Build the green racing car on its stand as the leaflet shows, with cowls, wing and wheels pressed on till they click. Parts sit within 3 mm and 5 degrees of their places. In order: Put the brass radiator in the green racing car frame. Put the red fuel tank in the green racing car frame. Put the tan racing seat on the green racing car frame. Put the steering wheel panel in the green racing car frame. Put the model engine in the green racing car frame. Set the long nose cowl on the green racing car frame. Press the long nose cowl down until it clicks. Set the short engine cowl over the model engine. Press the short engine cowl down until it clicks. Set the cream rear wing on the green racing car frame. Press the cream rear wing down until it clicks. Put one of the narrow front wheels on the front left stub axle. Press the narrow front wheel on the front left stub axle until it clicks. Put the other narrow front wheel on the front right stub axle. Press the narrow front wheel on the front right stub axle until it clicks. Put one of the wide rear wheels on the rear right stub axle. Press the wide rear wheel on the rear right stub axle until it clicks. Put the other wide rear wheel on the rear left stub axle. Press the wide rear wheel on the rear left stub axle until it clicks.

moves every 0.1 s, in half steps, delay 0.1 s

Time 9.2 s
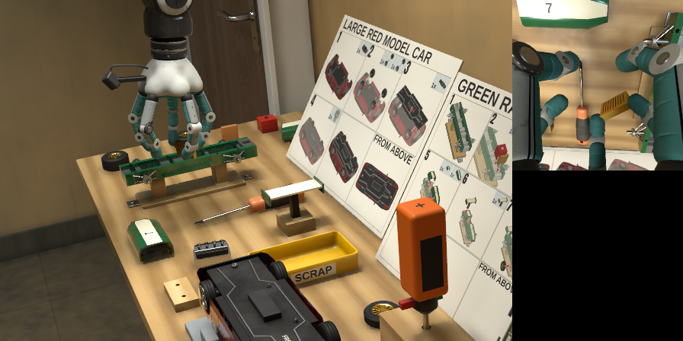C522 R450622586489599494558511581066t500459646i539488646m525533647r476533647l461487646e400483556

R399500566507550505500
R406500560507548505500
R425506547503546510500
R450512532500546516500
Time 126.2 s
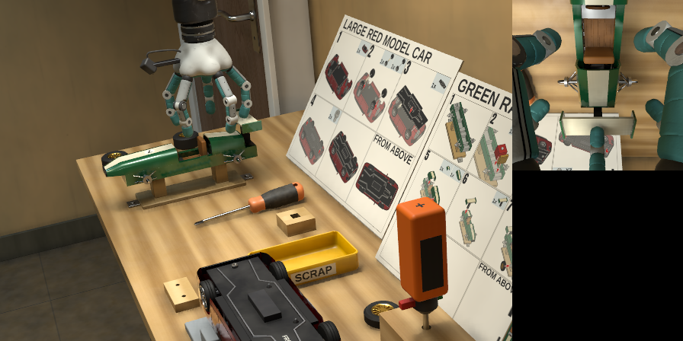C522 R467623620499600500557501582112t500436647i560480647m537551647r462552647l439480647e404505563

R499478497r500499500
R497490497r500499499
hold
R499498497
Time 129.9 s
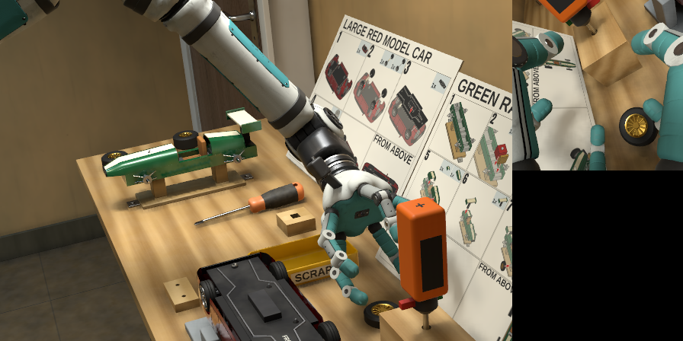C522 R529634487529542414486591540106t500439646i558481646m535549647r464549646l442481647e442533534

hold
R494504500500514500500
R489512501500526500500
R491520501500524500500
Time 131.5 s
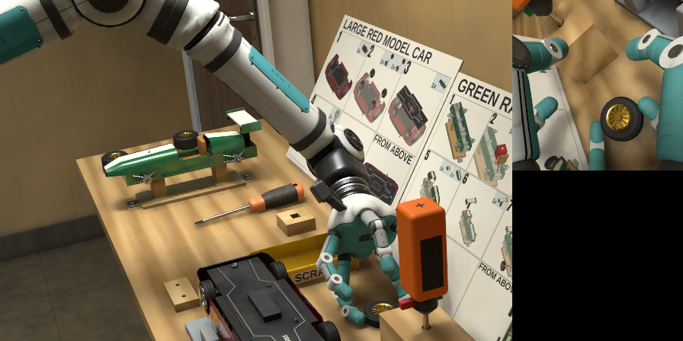C522 R527644488514542410493591542092t500446646i551483646m532543647r468543647l450483647e447545536

Rt500503500i497501500m497497500r503498500l503501500
Rt500501500i501500500m499500500r501501500l499500500
Rt500499500m499501500
Rt500499500
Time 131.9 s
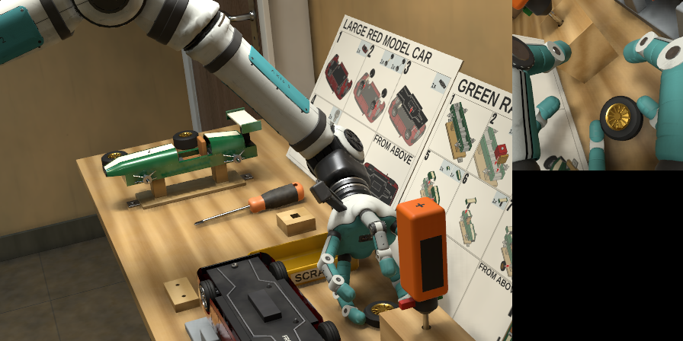C522 R527645488514542410493591542089t500448646i549484646m532542647r468542647l451484647e447545536

Rm499501500
R498490499
R497468501502500501500
R493446510508500502500m498501500r502501500
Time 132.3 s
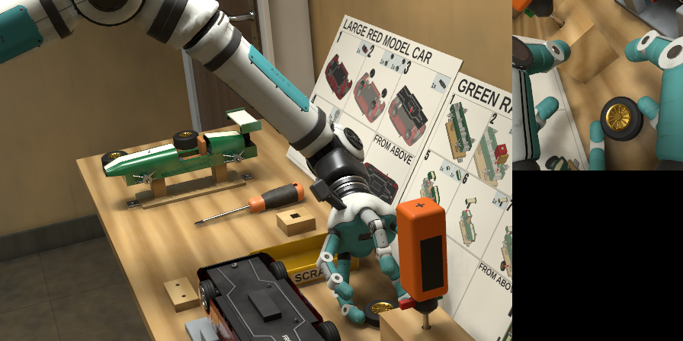C522 R527643488514542411493591542091t500447646i550484646m532543647r468543647l450484647e447545536

R482430530518502508500
R471422550530502512500r502500500
R460416565539500515500
R447422573549500518500
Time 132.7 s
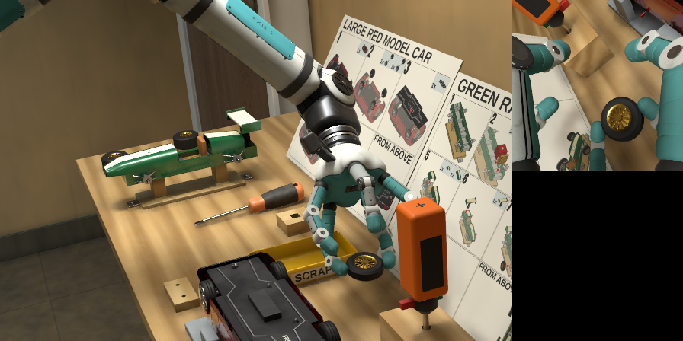C522 R522629496511557419488582556091t500447646i550484646m532544647r468544647l450484647e439530537

R432442579556498516500m498499499r502499500
R419466581560494511500
R409488580561492507500
R406500577559492506500m498499500
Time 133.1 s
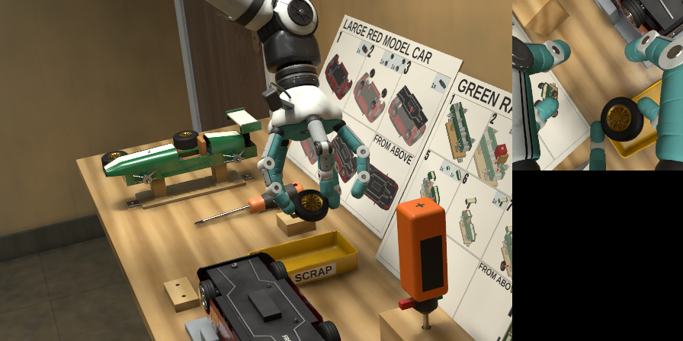C522 R507619514507586449478551583091t500447646i550484646m531543646r468543647l450484647e422509535

R404508576557494506500r503499500
R405512579555494505500
R409518580551494506500
R412526579546494507500m497499500
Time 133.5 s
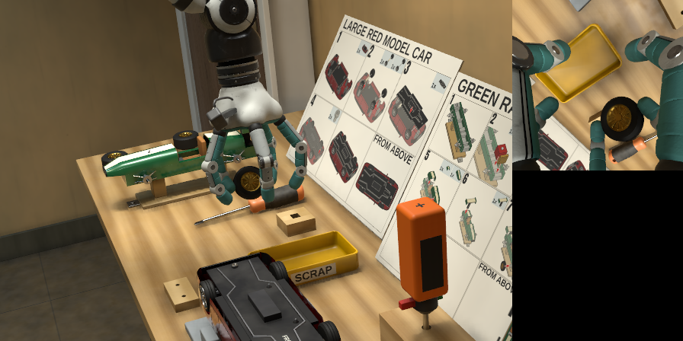C522 R486622533505599487472514595090t500447646i550484646m532543646r469543647l450484647e405497532

R413532579542494505500
R415536582539496504500
R417540582535496503500
R419544583533496502500
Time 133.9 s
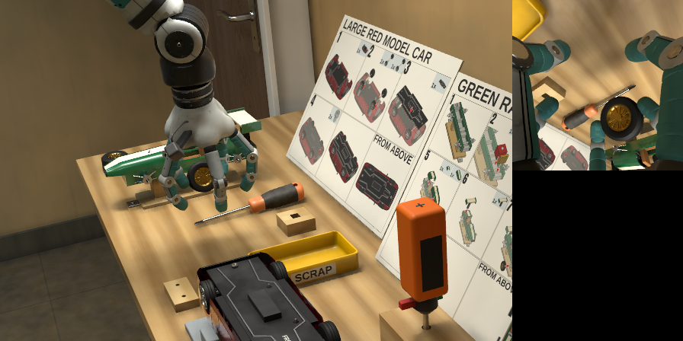C522 R468629552502599516468485594090t500447646i550484646m531543646r469543647l450484647e397494531

R420546584530496504500
R424546580528496505500r503499499
R430542572526496504500
R442538561523496501500
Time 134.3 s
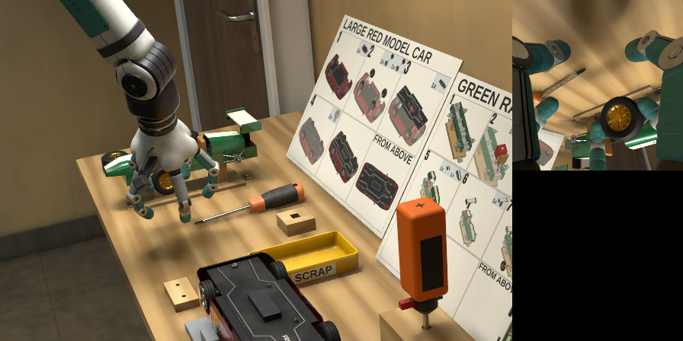C522 R451639570499593536466466587090t500447646i550484646m531543646r469543647l450484647e398494534

R462532545
R481522527506500502500
R490510511
hold
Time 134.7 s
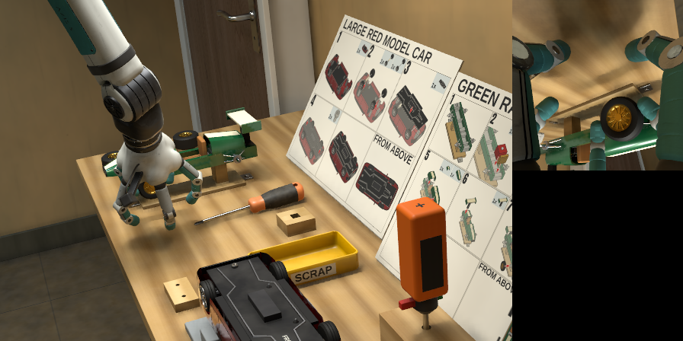C522 R444645579498590543465459584090t500447646i550484646m531543646r469542646l450484647e402497539

Rm496499500
Rr502500500
R498500499502500501500
R499504504508498502500
R498506508510496501500
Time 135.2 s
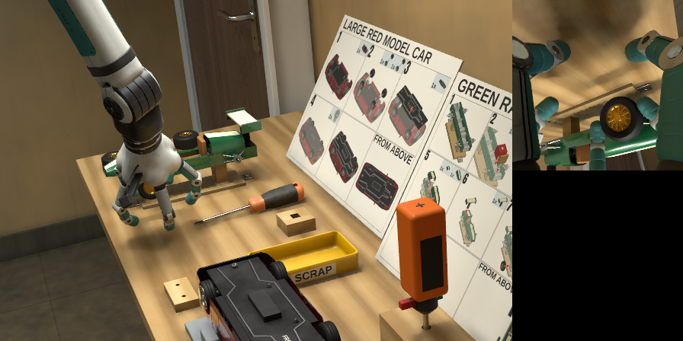C522 R444645580498590544465458584090t500447646i550484646m531542647r469543646l450484647e403497539

R496504511508496501500
R494500513
R496498513
R494496513
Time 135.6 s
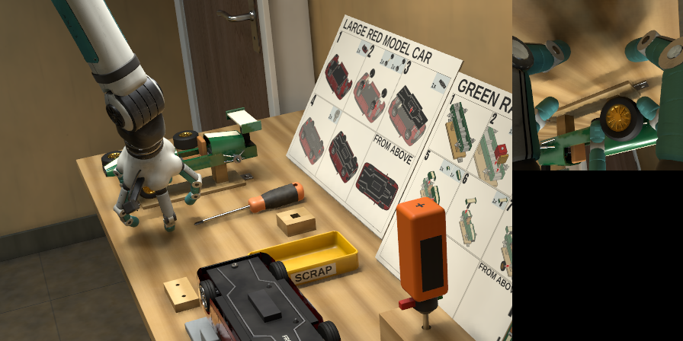C522 R443646582495587549464453581090t500447646i550484646m531542647r469543646l450484647e406499540

R494498513r503500500
R494498511r503500501
Rm497500501
hold
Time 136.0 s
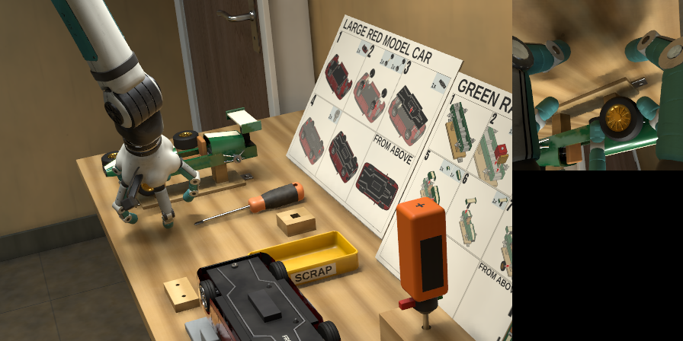C522 R442646585496587549464453581089t500447646i550484646m531542647r469542646l450484647e405499541

Rm497502500r503501500
hold
Rt500497500i502499500m498504500r502503500l498499500
R499500497m499505500r501504500l497499500
R499500496t500498500m499505500l498499500
R502500494t500496500i504499500m501507499r499507499l496499500
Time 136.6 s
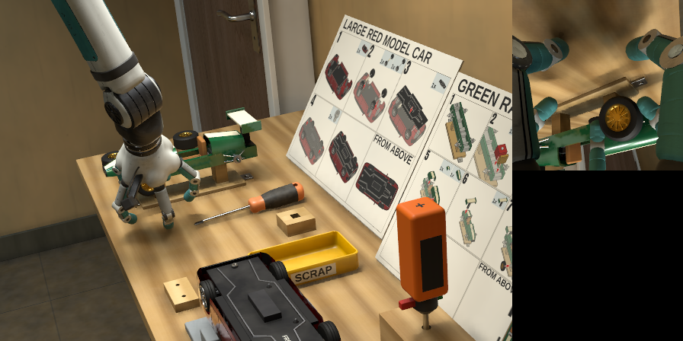C522 R442646585496587549464453581092t500445646i552483646m531544647r468543647l448483647e405499541

R502500494t500498500i502499500l498499500
R499500496t500495500i505498500m503507499r497508499l495498500
R499500496i504499500m503506500r497506500
R499500496m503502500r497502500
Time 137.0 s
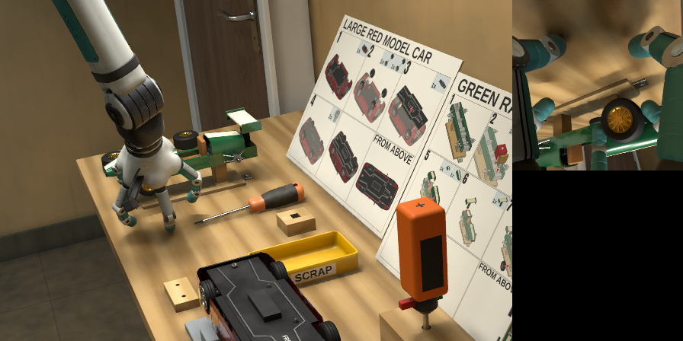C522 R443647585496587549464453581104t500441646i555482646m533550646r467550646l445482647e406499541

Rm502498500r498498500
Rt500498500m501497500
hold
R501498490
R507498473t500497500
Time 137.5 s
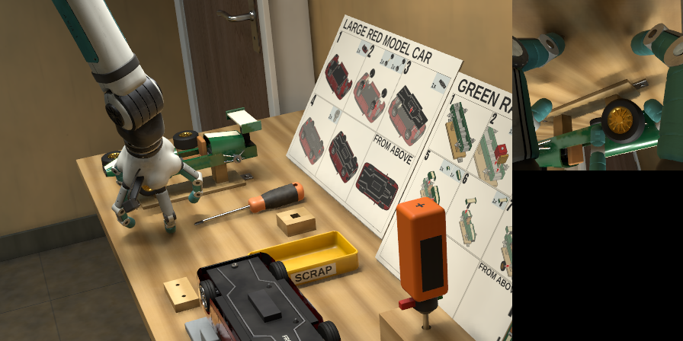C522 R443647584496587549464453581106t500440646i557481646m536550646r464550646l443481647e406499541

R503500459492502504500
R483502461480502510500
R466502470470502514500
R457502476465502516500t500500501
